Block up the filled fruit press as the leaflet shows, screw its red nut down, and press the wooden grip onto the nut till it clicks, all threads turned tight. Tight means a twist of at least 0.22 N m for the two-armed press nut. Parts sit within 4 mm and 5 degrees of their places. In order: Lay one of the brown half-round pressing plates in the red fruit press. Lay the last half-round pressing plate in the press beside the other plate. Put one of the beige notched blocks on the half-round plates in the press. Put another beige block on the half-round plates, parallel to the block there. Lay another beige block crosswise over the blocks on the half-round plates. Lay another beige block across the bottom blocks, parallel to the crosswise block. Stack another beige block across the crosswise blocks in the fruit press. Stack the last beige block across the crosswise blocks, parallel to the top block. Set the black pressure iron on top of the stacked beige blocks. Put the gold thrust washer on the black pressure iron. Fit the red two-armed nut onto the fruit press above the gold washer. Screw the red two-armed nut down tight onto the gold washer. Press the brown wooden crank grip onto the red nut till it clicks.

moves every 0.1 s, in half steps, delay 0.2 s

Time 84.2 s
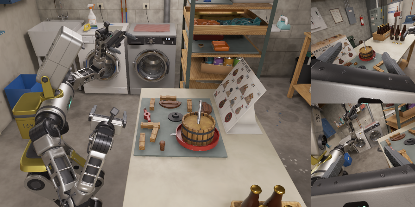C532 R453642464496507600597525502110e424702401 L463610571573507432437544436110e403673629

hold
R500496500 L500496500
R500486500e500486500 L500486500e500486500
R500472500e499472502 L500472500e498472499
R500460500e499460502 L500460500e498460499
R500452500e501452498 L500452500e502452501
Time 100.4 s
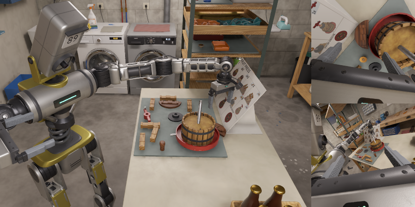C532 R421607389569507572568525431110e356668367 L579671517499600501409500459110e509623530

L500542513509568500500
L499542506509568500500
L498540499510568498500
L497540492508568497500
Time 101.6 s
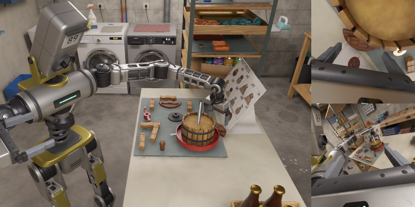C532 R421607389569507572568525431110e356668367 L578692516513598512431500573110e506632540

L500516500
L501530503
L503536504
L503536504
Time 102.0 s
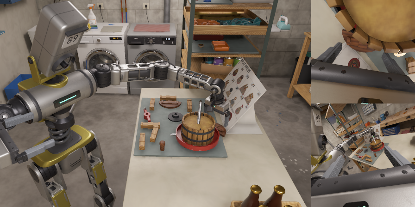C532 R421607389569507572568525431110e356668367 L578695516512598512431499572110e506633540

L502532501
L502524501
hold
hold
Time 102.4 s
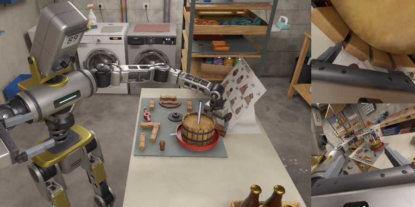C532 R422607389569507572568525431110e356668367 L579702517512598512431500572110e507635539

L500500500
hold
L500500500500500500460
L500500500500500500460
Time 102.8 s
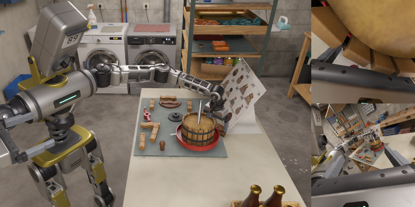C532 R421607389569507572568525431110e356668367 L579703517512598512431500572110e507636538

L499500502500500500490
L499500502500500500490
L499496502500500500490
L500478504500502500500
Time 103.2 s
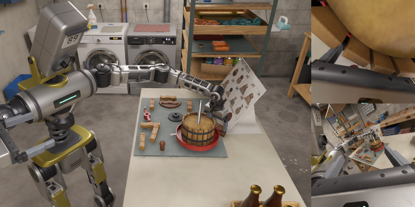C532 R422607389569507572568525431110e356668367 L579703517512598512431500572103e507636538

L498460514500506500500
L490464544500520500500
L485478573500532500500
L484490585500534500500
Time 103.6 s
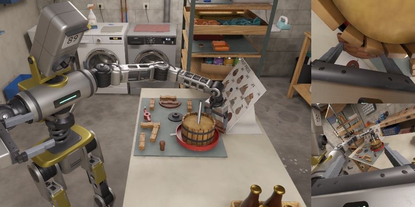C532 R422607389569507572568525431110e356668367 L578697520513598512434500575103e506634541

L485500582500534500500
L486510571499530502500
L489514559500524500500
L492520545500518500500
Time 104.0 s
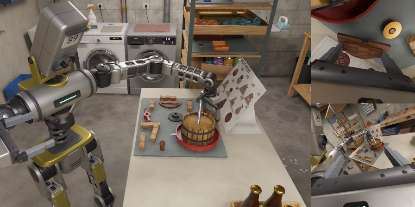C532 R421607389569507572568525431110e356668367 L575696538516598508456500590103e499632555

L493526528500512500500
L498524514500506500500
L499520506
hold
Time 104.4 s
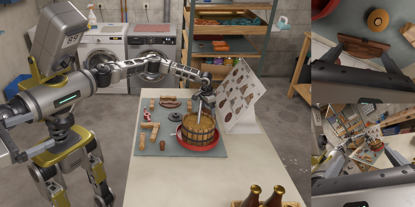C532 R422607389569507572568525431110e356668367 L573701546516598506467500595103e496632559

hold
hold
L500500500500500500510
hold
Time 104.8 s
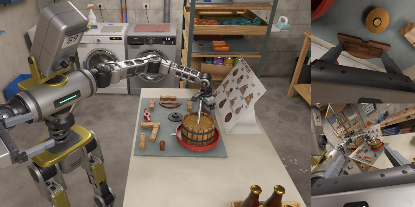C532 R422607389569507572568525431110e356668367 L573703547516598506468500595103e496632559

hold
hold
L498488499
L496466498
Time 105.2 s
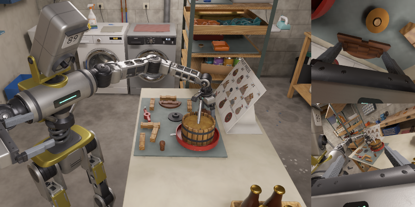C532 R422607389569507572568525431110e356668367 L573703547516598506468500595110e496632559

L496450498
L498450499
L498464499
hold
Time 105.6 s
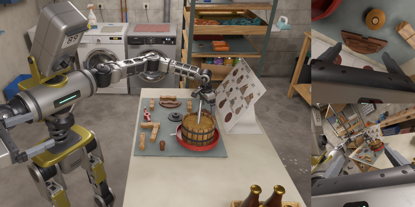C532 R421607389569507572568525431110e356668367 L573695546517598506468500595110e495631561

L500498500
hold
hold
L498502504498486504460
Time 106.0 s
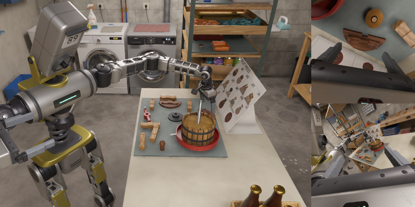C532 R422607389569507572568525431110e356668367 L572692546517598506468500595110e494630562

L497502507496470509460
L495504511494456513460
L493506514490446515466
L493506514489442515500
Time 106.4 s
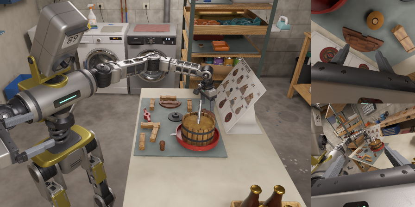C532 R421607389569507572568525431110e356668367 L572692547511599506453500588061e495630560

L493506514487440514500
L494506513485440513500e512500479
L494506513484440510500
L497504512483440507500
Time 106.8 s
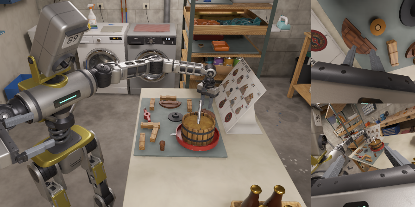C532 R422607389569507572568525431110e356668367 L570694551499600498419500559037e499632555

L498506514481440507500
L498506513480442504500
L499506511481442502500
L501504512483446498500
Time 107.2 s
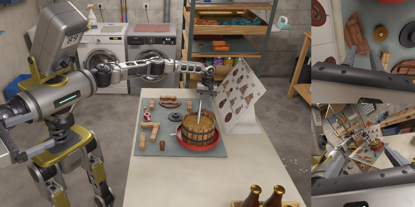C532 R422607389569507572568525431110e356668367 L570695553497598483401500517037e500632553

L502502510484452497500
L502502510487462498500
L501502507490472497500
L501500503495484497500
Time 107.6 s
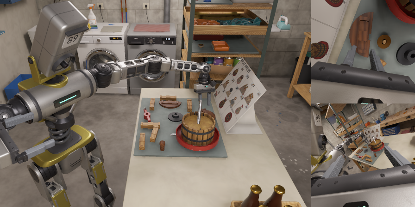C532 R421607389569507572568525431110e356668367 L570696556507595471403500477037e496633559

hold
L500500500
hold
L500504500
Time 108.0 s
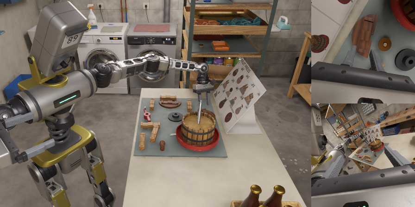C532 R421607389569507572568525431110e356668367 L570696556511594469405500468037e494632562

L500520496
L502538492
L503540493
L503530493
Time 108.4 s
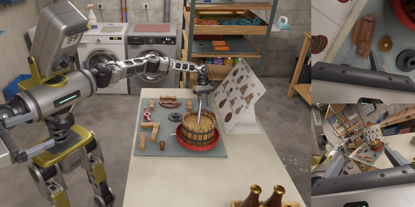C532 R421607389569507572568525431110e356668367 L570699556511594469405500468037e494632561

L502516496
L500506500
hold
hold
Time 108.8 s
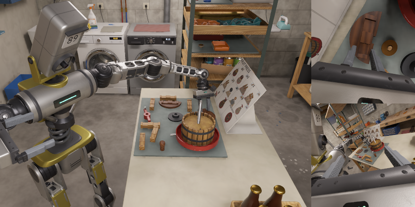C532 R421607389569507572568525431110e356668367 L570704555511594469405500468037e496635559

L500500500500500500463
hold
hold
hold
